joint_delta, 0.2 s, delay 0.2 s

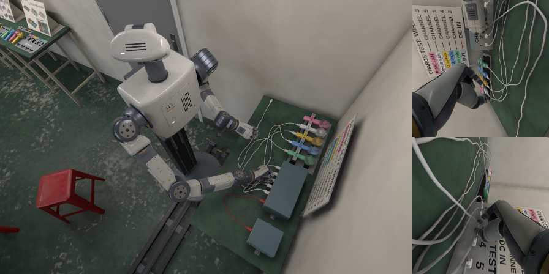R joints 41 6 -86 60 -56 -5 43, 555 159 51, 78 24 -57, -21 97 13, 2, tips 15 35 124, 16 59 125, 7 45 63, -10 43 56, -22 42 51. L joints -34 15 -18 131 -50 -64 3, 328 290 146, 18 75 -64, -97 23 0, 16, tips 16 -25 124, 15 -68 125, 7 -44 74, -10 -40 66, -22 -40 59. Torso joints 859. Base. Camera 647 -280 1214, -41 30 -86, 73 68 -11

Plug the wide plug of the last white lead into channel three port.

R504503492507508493498506t501495500i500505500m500500500r500500500l500500500 L500500500500500500500499t500500500i500500500m500501500r500499499l500500500 B500500500
